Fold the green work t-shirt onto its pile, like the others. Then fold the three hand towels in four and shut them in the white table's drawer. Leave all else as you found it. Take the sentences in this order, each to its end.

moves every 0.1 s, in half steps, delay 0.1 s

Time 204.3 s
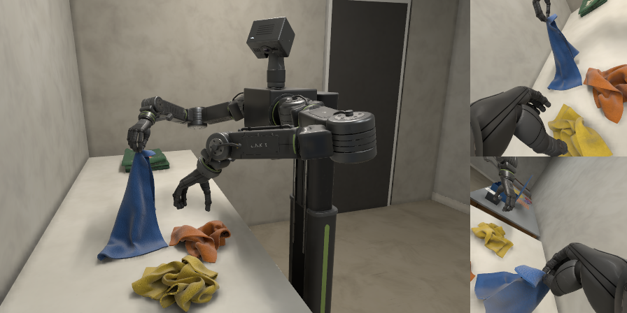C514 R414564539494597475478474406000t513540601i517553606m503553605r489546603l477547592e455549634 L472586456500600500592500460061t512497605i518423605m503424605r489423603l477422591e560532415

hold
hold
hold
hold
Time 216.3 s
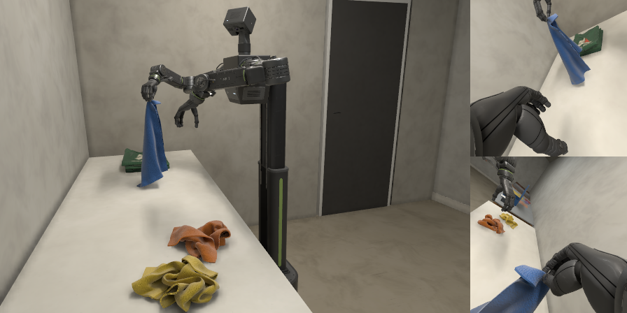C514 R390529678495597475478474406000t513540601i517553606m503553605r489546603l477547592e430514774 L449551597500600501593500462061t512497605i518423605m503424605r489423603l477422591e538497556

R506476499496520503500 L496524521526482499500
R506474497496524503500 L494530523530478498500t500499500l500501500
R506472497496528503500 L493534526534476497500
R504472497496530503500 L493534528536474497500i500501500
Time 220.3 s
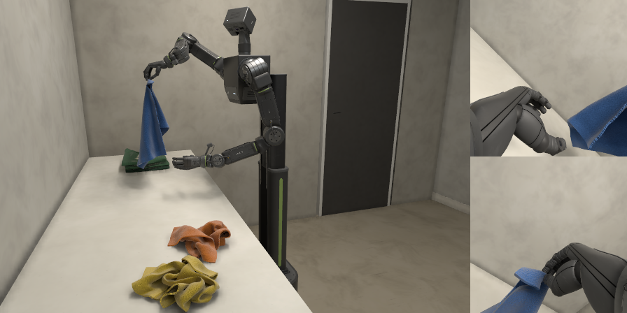C514 R392504673458591495410458489000t511540600i517552606m505553606r489545603l477547592e431453750 L429599641425503566566500575053t513494604i518428605m503428605r489427603l477426592e545570632

R504498499
L502498500
hold
hold
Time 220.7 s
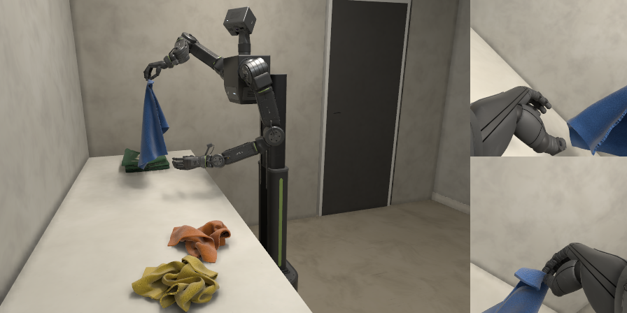C514 R392504672458591495410458489000t511540600i517552606m505553606r489545603l477547592e431453750 L429599641425503566566500575053t513494604i518428605m503428605r489427603l477426592e545570632

hold
hold
hold
hold
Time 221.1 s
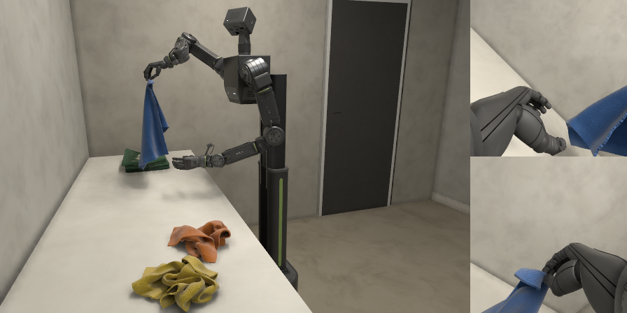C514 R392504672458591495410458489000t511540600i517552606m505553606r489545603l477547592e431453750 L429599641425503566566500575053t513494604i518428605m503428605r489427603l477426592e545570632

hold
hold
hold
hold
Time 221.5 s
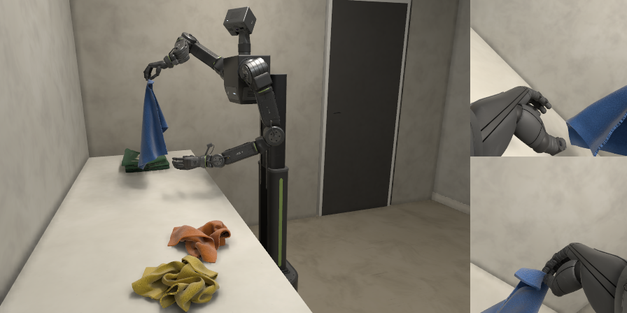C514 R392504672458591495410458489000t511540600i517552606m505553606r489545603l477547592e431453750 L429599641425503566566500575053t513494604i518428605m503428605r489427603l477426592e545570632

hold
hold
hold
hold
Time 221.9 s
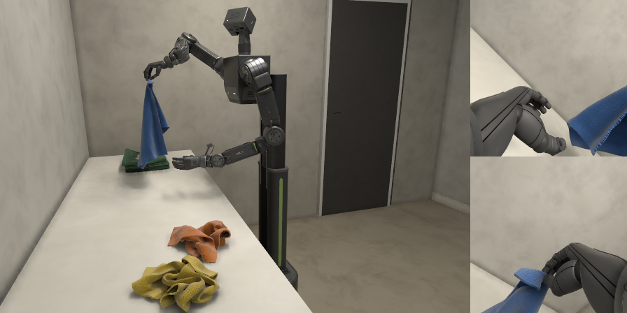C514 R392504672458591495410458489000t511540600i517552606m505553606r489545603l477547592e431453750 L429599641425503566566500575053t513494604i518428605m503428605r489427603l477426592e545570632

hold
hold
hold
hold
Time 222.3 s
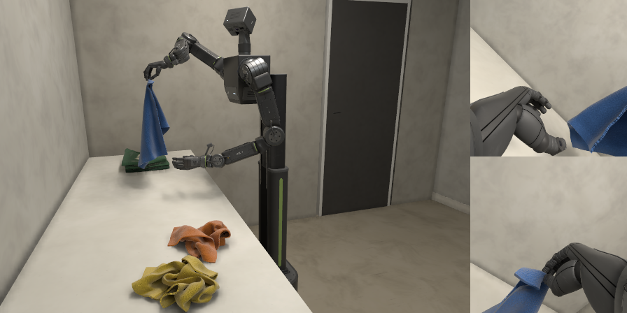C514 R392504672458591495410458489000t511540600i517552606m505553606r489545603l477547592e431453750 L429599641425503566566500575053t513494604i518428605m503428605r489427603l477426592e545570632

hold
hold
hold
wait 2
Le500500478
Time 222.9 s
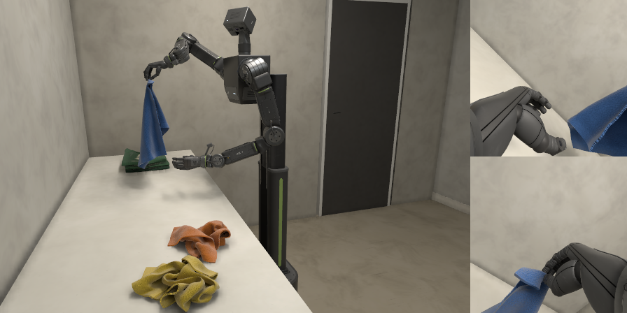C514 R392504672458591495410458489000t511540600i517552606m505553606r489545603l477547592e431453750 L429599641425503566566500575053t513494604i518428605m503428605r489427603l477426592e545570632

Le499500462
Le496498450
Le494498450
Le492496449
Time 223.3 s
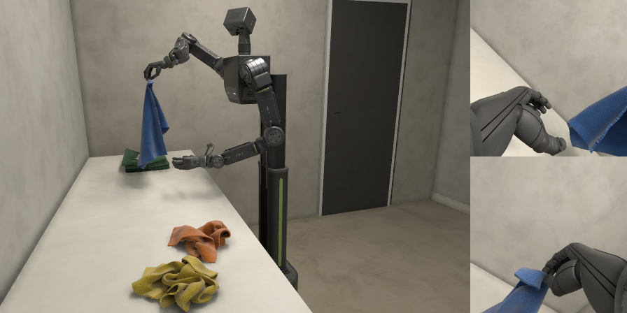C514 R392504672458591495410458489000t511540600i517552606m505553606r489545603l477547592e431453750 L429599641425503566566500575053t513494604i518428605m503428605r489427603l477426592e545570628

Le490496447
Le487494445
Le485494442
L502498500e480492437
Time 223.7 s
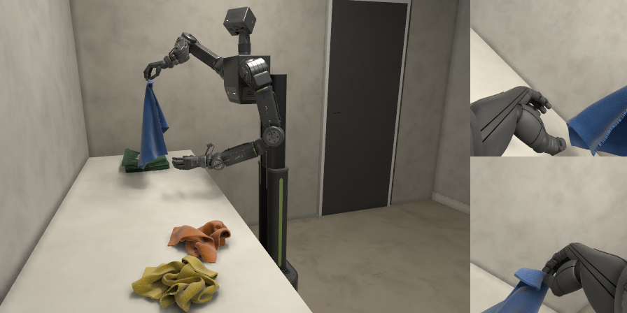C514 R392504672458591495410458489000t511540600i517552606m505553606r489545603l477547592e431453750 L429599641425503566566500575053t513494604i518428605m503428605r489427603l477426592e544569619

Le474488430
Le465484425
Le456480421
Le446476419
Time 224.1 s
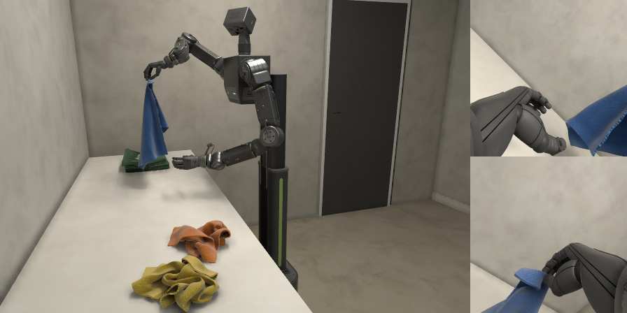C514 R392504672458591495410458489000t511540600i517552606m505553606r489545603l477547592e431453750 L429599641425503566566500575053t513494604i518428605m503428605r489427603l477426592e540567608

Le437472418
L502500500e428468422
L500500502500498500500e434474441
L500498512500494500500
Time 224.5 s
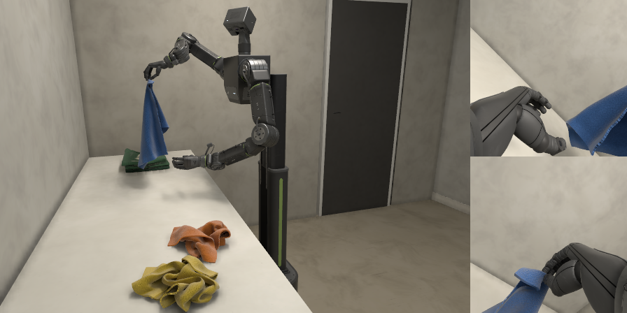C514 R392504672458591495410458489000t511540600i517552606m505553606r489545603l477547592e431453750 L429599641425503566566500575053t513494604i518428605m503428605r489427603l477426592e530563595

L497496527500490500500
L494494544500484500500
L489490557500476500500
L483490570500468500500
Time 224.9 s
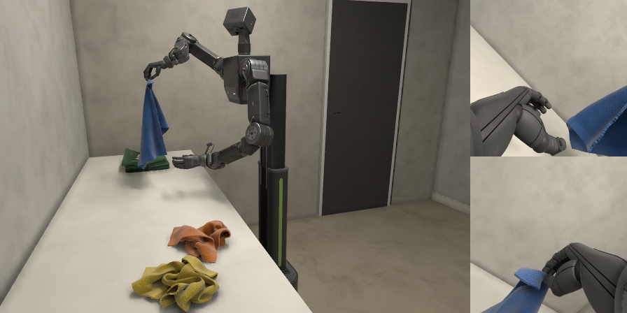C514 R392504672458591496410458489000t511540600i517552606m505553606r489545603l477547592e431453750 L428598644422503562562500578053t513493604i518428605m503428605r489427603l477426592e525563594

L476488576500464500500
L472490575500460498500
L464492568500462498500i500501500m500501500r500501500l500501500
L453494560500470500500
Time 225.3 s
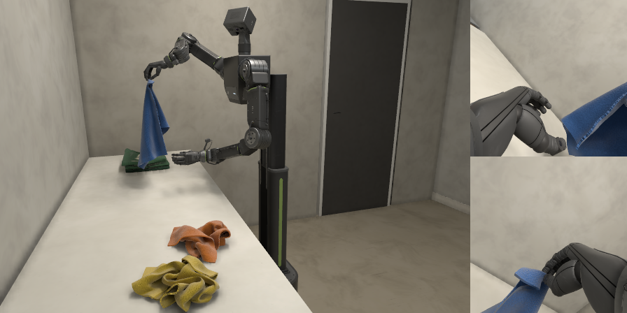C514 R392504672458591496410458489000t511540600i517552606m505553606r489545603l477547592e431453750 L424597656411503546546500589053t513493604i518428605m503428605r489427603l477426592e524570611

L440494550500478500500t500498500r500502500
L430494540500486500500t500492500i500504500m500502500
L429496532500490500500t500499500i500501500m500501500l500501500
L436496525m500501500
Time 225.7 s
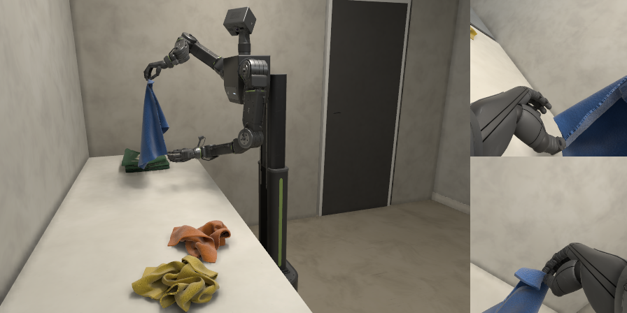C514 R392504672458591495410458489000t511540600i517552606m505553606r489545603l477547592e431453750 L416596663406503533533500594051t513493604i518429605m503428605r489428603l477427592e516572628

L447498518t500502500m500501500r500501500e443490529
L460498512e452490515
L473498507e462490505
L484498503
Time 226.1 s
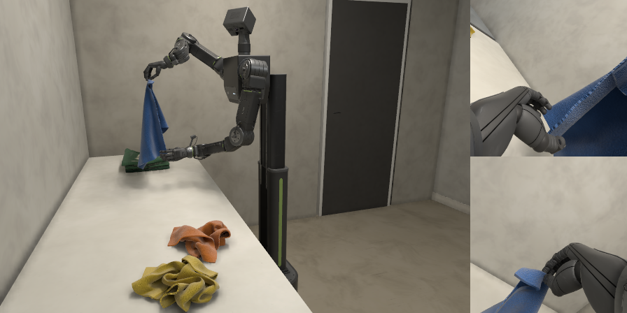C514 R392504672458591495410458489000t511540600i517552606m505553606r489545603l477547592e431453750 L404596668405503530530500596049t513491605i518430605m503430605r490429603l477428592e506571634

hold
hold
hold
hold
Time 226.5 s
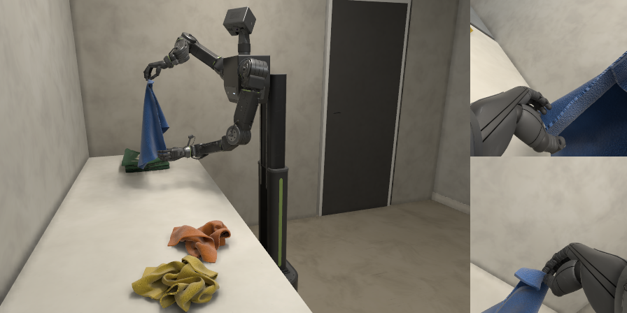C514 R392504672458591495410458489000t511540600i517552606m505553606r489545603l477547592e431453750 L402596668405503530530500595049t513491605i518430605m503430605r490430603l477428592e504570635

hold
hold
hold
hold
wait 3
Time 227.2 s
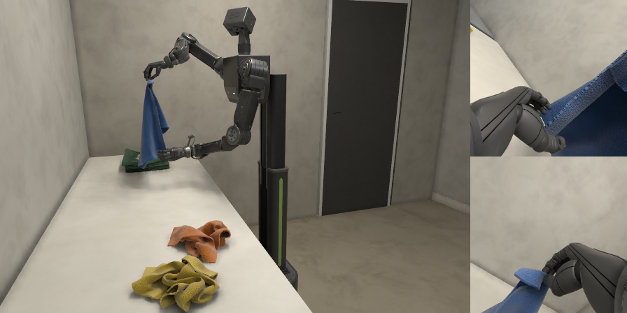C514 R392504672458591495410458489000t511540600i517552606m505553606r489545603l477547592e431453750 L402596668405503530530500595049t513491605i518430605m503430605r490430603l477428592e504570634

hold
Lt500498500i500503500m500502500r500502500l500502500
Lt500492500i500508500m500508500r500508500l500508500
Lt500488500i500512500m500512500r500512500l500512500
Lt500490499i500504500m500503499r500506500l500505500
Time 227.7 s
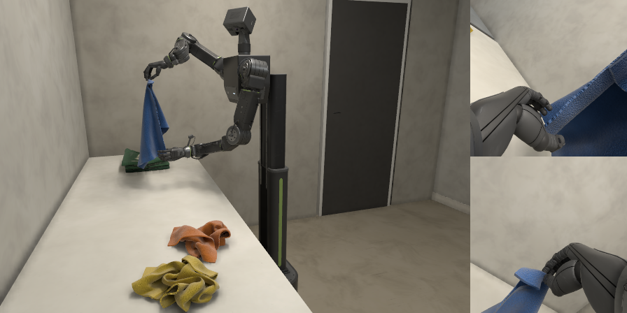C514 R392504672458591495410458489000t511540600i517552606m505553606r489545603l477547592e431453750 L402596668405503530530500595044t513489605i518433605m503433605r490432603l477431592e504570634

Lt500501500i500501500m500501500
Lt500499500i500503500m500503500r500502500l500502500
Lt501491498i500506499m500504499r500505500l500506500
Lt502474492i499514497m500507498
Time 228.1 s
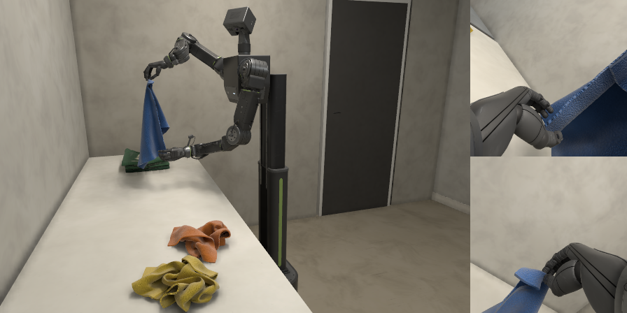C514 R392504672458591495410458489000t511540600i517552606m505553606r489545603l477547592e431453750 L402596668405503530530500595030t513482604i518440605m503440605r490440603l477438592e504570634

Lt500499500i500501500m500501500r500501499l500501500
Lt500493499i500504500m500503500r500504500l500504500
Lt499510504i501497502m500500501r500503500l500502500
Lt499502502i500502501m500504501r500505500l500505500
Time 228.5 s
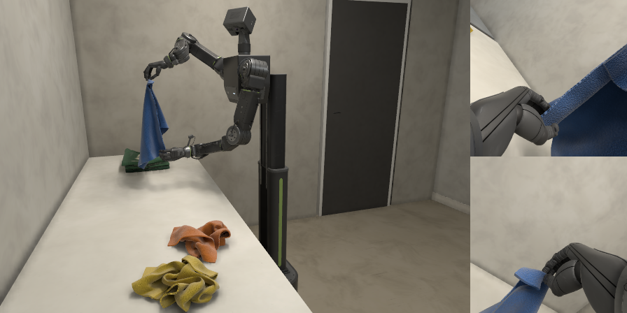C514 R392504672458591495410458489000t511540600i517552606m505553606r489545603l477547592e431453750 L402596668405503530530500595012t513470602i517446605m503444604r489444602l477443592e504570634

Lt499501502i500503501r500506500l500505500
Lt500497500i500505500m500505500r500506500l500505500
Lt500496500i500506500m500506500r500505500l500505500
Lt500495500i500506500m500506500r500506500l500505500
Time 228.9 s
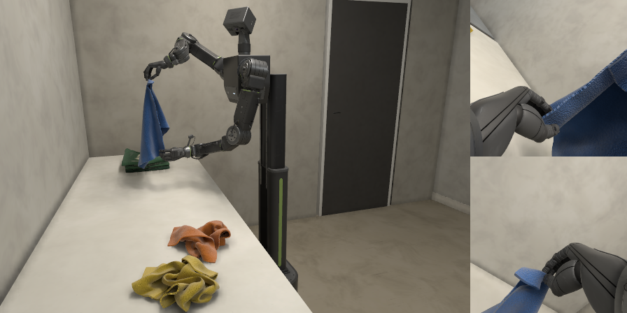C514 R392504672458591495410458489000t511540600i517552606m505553606r489545603l477547592e431453750 L402596668405503530530500595010t513471604i518450606m503448605r489451602l477449592e504570634

Li500506500m500505500r500506500l500505500
Lt500496500i500506499m500506500r500506500l500506500
Lt500495500i500507499m500506500r500506499l500506500
Lt500494499i500507498m500506499r500505499l500506500
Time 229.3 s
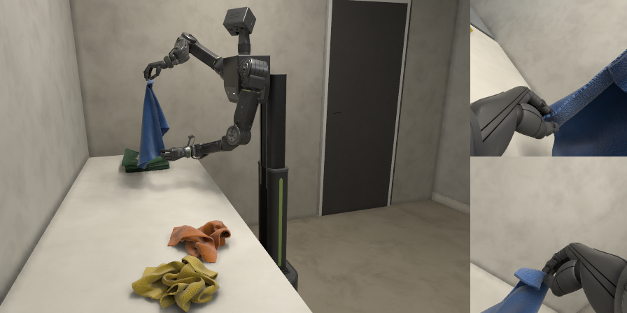C514 R392504672458591495410458489000t511540600i517552606m505553606r489545603l477547592e431453750 L402596668405503530530500595002t513469605i518455606m503454606r489458603l476455592e504570634

Lt500495499m500507499
Lt501482494i499509497m501506497
Lt504467484i497517492m502510494
Lt506456471i496525486m502514491
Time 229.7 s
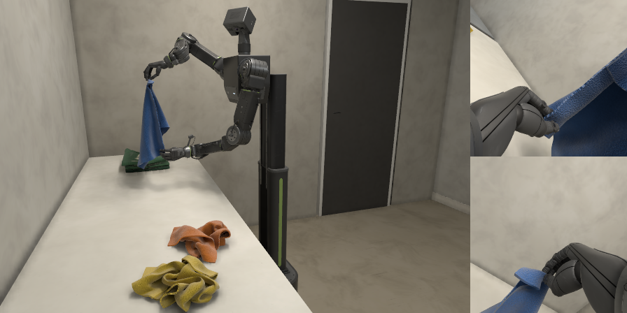C514 R392504672458591495410458489000t511540600i517552606m505553606r489545603l477547592e431453750 L402596668405503530530500595000t513468606i519456606m503457607r489462602l476460592e504570634

hold
hold
hold
hold
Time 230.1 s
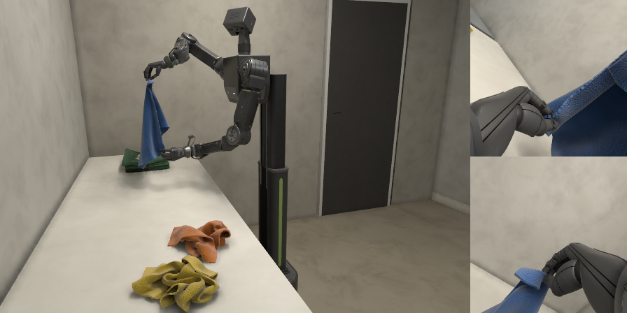C514 R392504672458591495410458489000t511540600i517552606m505553606r489545603l477547592e431453750 L402596668405503530530500595000t514466605i519456606m503457606r489462602l476460592e504570634

hold
Lt506460473
hold
hold
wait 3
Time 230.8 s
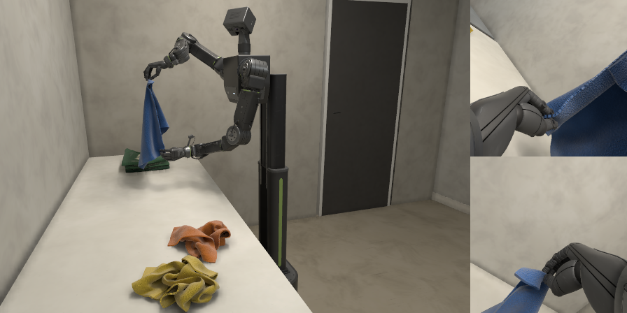C514 R392504672458591495410458489000t511540600i517552606m505553606r489545603l477547592e431453750 L402596668405503530530500595000t514466605i519456606m503458606r489462602l476460592e504570634

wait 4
Le488498488
Le478494480
R504498499500498500500 L503498495500502498500
R504500501500496500500e507492505 L506498491500506498500
R505502503500492500500e511490512 L511498484497514496500
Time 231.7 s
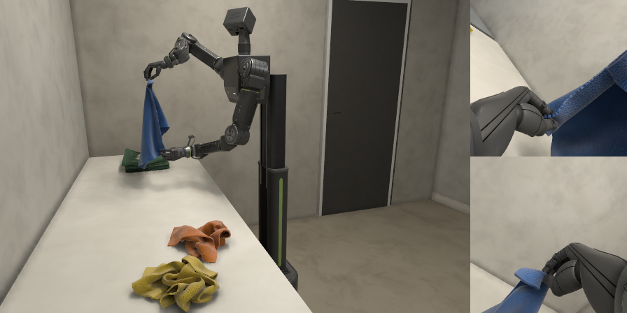C514 R392504672458591495410458489000t511540600i517552606m505553606r489545603l477547592e431453750 L402596668405503530530500595000t514466605i519456606m503458606r489462602l476460592e501570632

R505504507500488500500e514490520 L516498477497520496500e514500436
R508506511500482498500e512498530 L520496468497528494500e521496417
R509510515501478496500 L525494459497534493500e530492405
R508514519501474496500 L528494456494540491500e537486397
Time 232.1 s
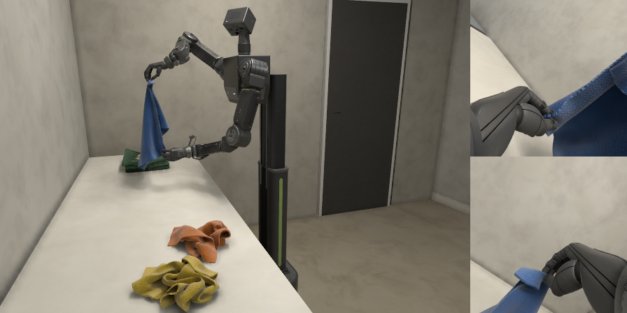C514 R393505673459591493411458484000t511540600i517552606m505553606r489545603l477547592e433451753 L404596665408506539539501592000t514466605i519456606m503458606r489462602l476460592e504570623

R508518523501474496500 L532492453494542491500
R511520524501472496500e502542563 L534490453494544491500
R511522526501472496500 L533488451494544491500
R511524526501472496500 L535488450492544491500
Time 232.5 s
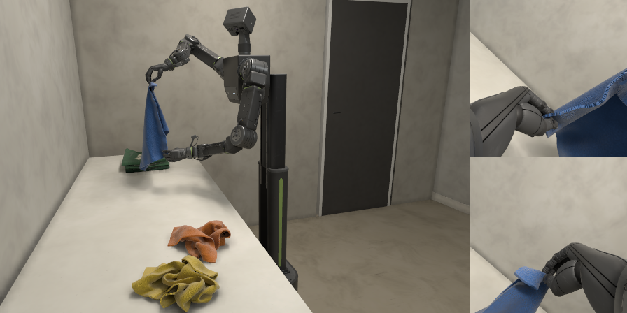C514 R393507676462592488413460472000t511540600i517552606m505553606r489545603l477547592e434455762 L408595659418512556557501582000t514465605i519456606m503458606r489462602l476460592e510567606

R512524528501470496500 L535486450490544492500
R514526530503468495500 L537482450488542490500
R516530531505468493500 L539476448484542491500
R517532533507466493500e520550559 L541468447482542491500
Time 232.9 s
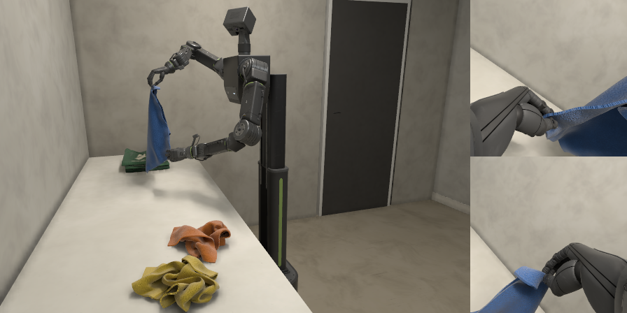C514 R395511680467593483418463457000t511540600i517552606m505553606r489545603l477547592e436462773 L414594652436519574575500566000t514465605i519456606m503458606r489462602l476460592e513559589

R517536535506466491500e522556559 L543462447482542491500
R517538537507466493500e524562561 L541458449482540491500
R518540539505466493500e527564556 L540456454482540491500
R518542541505466493500e528564552 L537454460482540491500e535454461
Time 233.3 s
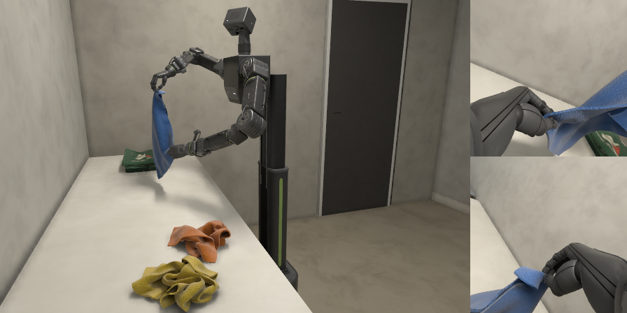C514 R398518686476595481427469439000t512540600i517552606m505553606r489545603l477547592e440471783 L422588642458531585590501543000t514465604i519456606m503458606r489462602l476460592e516547575

R520546543507466493500e529560547 L532454467480538492500t505461473e536468475
R521548545507464493500e532554541 L530454476476536492500e523462473
R521554547509460494500e532550537 L530452484470528494500e511456471
R522560549509458494500e533548534 L528450488464522493500
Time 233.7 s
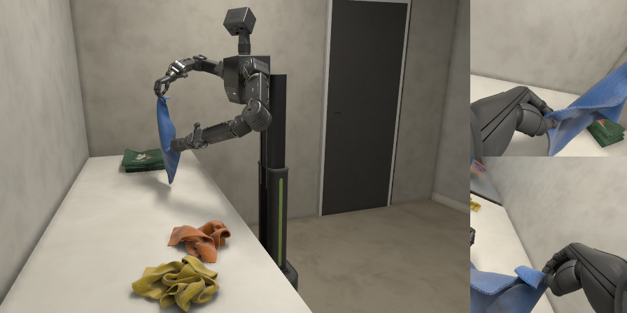C514 R401525692483596480438473426000t512540601i517552606m505553606r489545603l477547592e445482791 L428582637477541588597500525000t514464604i519455606m503458606r489462602l476460592e521539568

R522566551511456496500 L525448491460518493500
R522568553511456496500 L523450492458516496500
R522570553511456496500 L519450492458516496500
R520570551511456496500 L515452495461514497500
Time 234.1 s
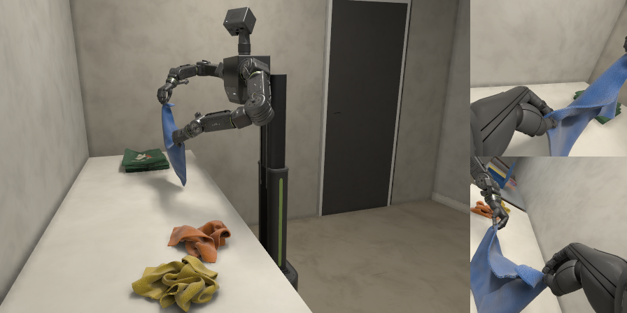C514 R405537702492598482459480411000t512540601i517552606m505553606r489545603l477547592e450489797 L433574634491562578599500511000t514464604i519455606m503458606r489462602l476460592e523533564

R518570550509456496500 L509454496461508499500
R515568546508454498500 L508458498462500503500
R513564544508456498500 L506462499462494505500
R512558540506458501500l500499500 L506464499465490507500
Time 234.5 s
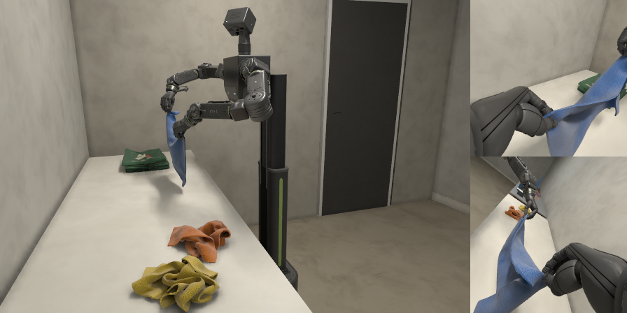C514 R408549710498599487482486403000t513540601i517552606m505552605r489545603l477547592e453493798 L435567633496578563600501505000t514464604i519455606m503458606r489462602l476460592e522529563

R511552535506462501500t505528481 L504468499469490506500
R509542527504468501500i499474488m500495498 L504474499475490507500
R506532521504476501500r500499500 L502482500481492506500
R505520513504484499500 L504488501487496505500
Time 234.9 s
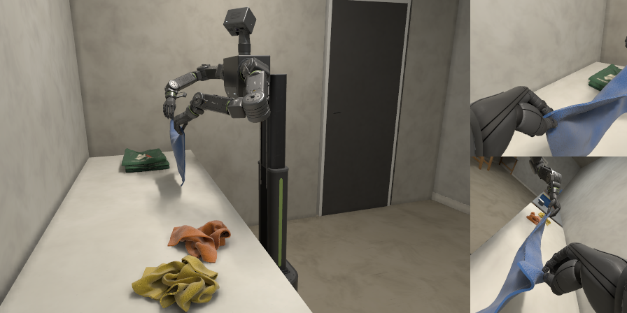C514 R409558716501599490504490401000t512542600i518553606m504544602r489545603l477546592e451495798 L435562632490588546599506510000t514463604i519455606m503458606r489462602l476460592e520530563

R503510507l500499500 L504494501492498502500
Rt506526482
L502498500
hold
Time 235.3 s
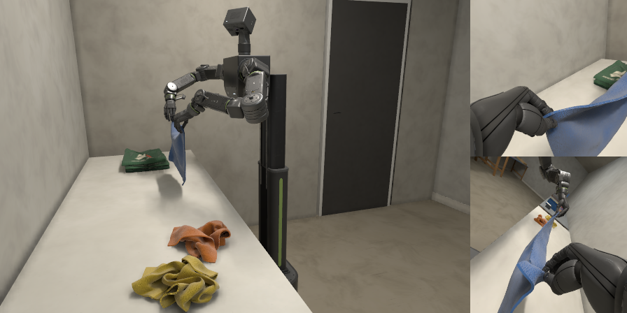C514 R410561718502600491511491401000t512542600i518553606m504545602r489544603l477546592e450495797 L435561632487590541599509512000t514463604i519455606m503458606r489462602l476460592e519531564

Rm500494498
Ri499473488
hold
Rt506527482r500499500
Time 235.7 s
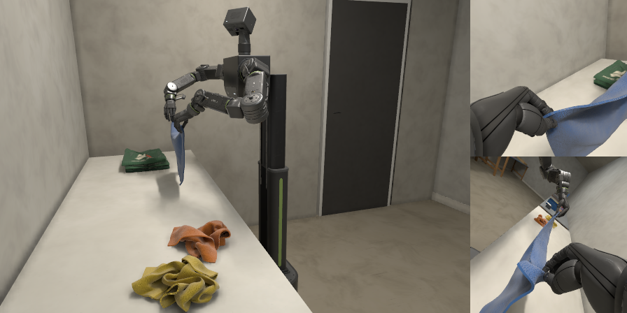C514 R410561718502600491511491401000t512543600i518553606m504544603r489544603l477545592e450495797 L435561632487590541599509512000t514463604i519455606m503458606r489462602l476460592e518531564

Rt506527481m500494497l500499500
Ri499472487
hold
hold
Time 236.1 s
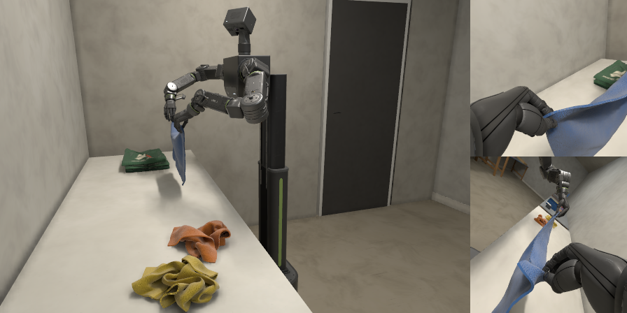C514 R410561718502600491511491401000t512543600i518554606m504544603r489543603l477545592e450495797 L435561632487590541599509512000t514463604i519455606m503458606r489462602l476460592e518531564

hold
hold
hold
hold
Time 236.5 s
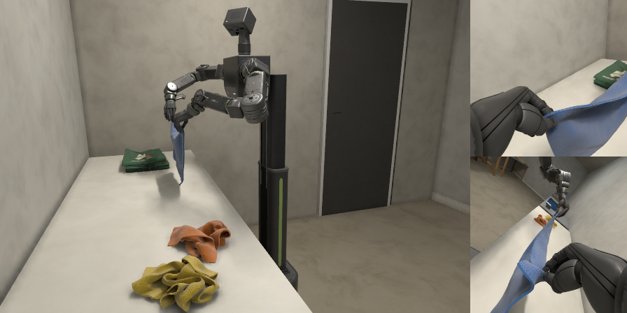C514 R410561718502600491511491401000t512543600i518554606m504544603r489543603l477544592e450495797 L435561632487590541599509512000t514463604i519455606m503458606r489462602l476460592e518531564

hold
hold
hold
hold
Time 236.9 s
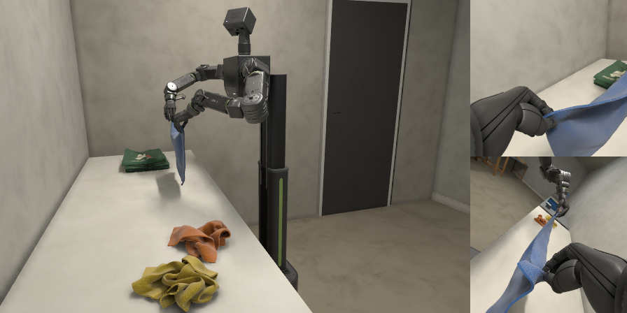C514 R410561718502600491511491401000t512543600i518554606m504544603r489543603l477544592e450495797 L435561632487590541599509512000t514463604i519455606m503458606r489462602l476460592e518531564

hold
hold
hold
hold
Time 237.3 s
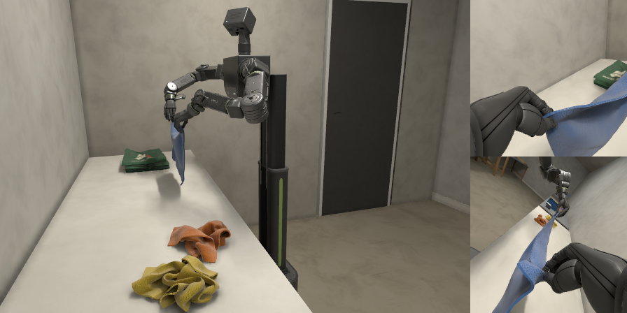C514 R410561718502600491511491401000t512543600i518554606m504544603r489543603l477544592e450495797 L435561632487590541599509512000t514463604i519455606m503458606r489462602l476460592e518531564

hold
hold
hold
hold
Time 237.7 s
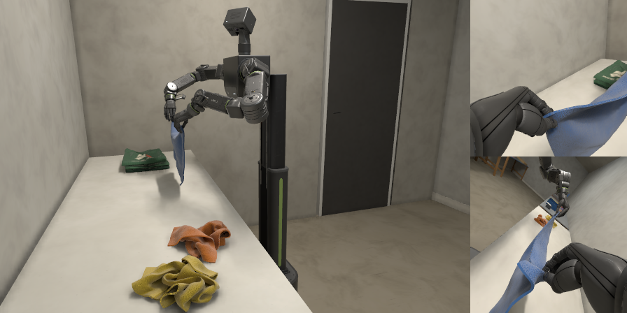C514 R410561718502600491511491401000t512543600i518554606m504544603r489543603l477544592e450495797 L435561632487590541599509512000t514463604i519455606m503458606r489462602l476460592e518531564

hold
hold
hold
hold
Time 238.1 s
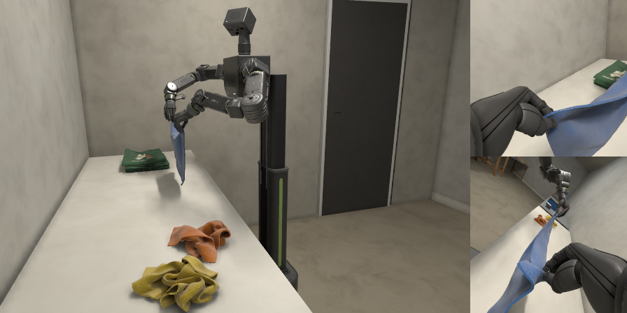C514 R410561718502600491511491401000t512543600i518554606m504544603r489543603l477544592e450495797 L435561632487590541599509512000t514463604i519455606m503458606r489462602l476460592e518531564

hold
hold
hold
hold
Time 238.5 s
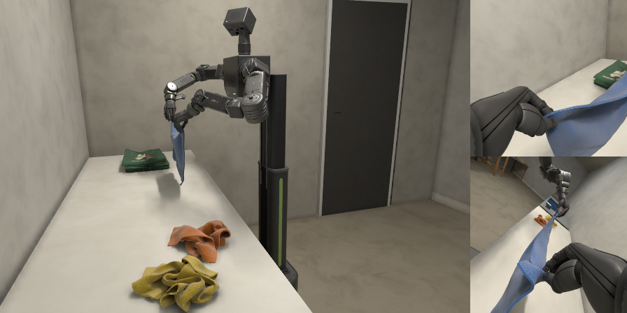C514 R410561718502600491511491401000t512543600i518554606m504544603r489543603l477544592e450495797 L435561632487590541599509512000t514463604i519455606m503458606r489462602l476460592e518531564

hold
hold
hold
hold
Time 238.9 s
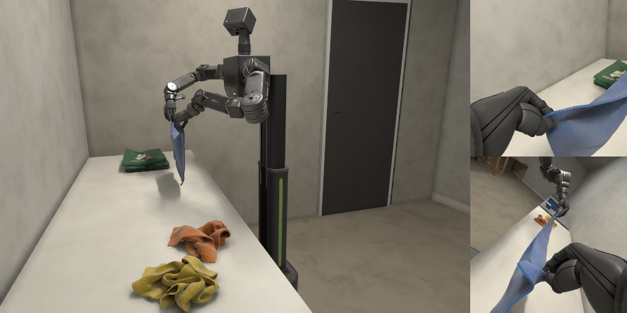C514 R410561718502600491511491401000t512543600i518554606m504544603r489543603l477544592e450495797 L435561632487590541599509512000t514463604i519455606m503458606r489462602l476460592e518531564

hold
hold
hold
hold
R502508502 L504506499
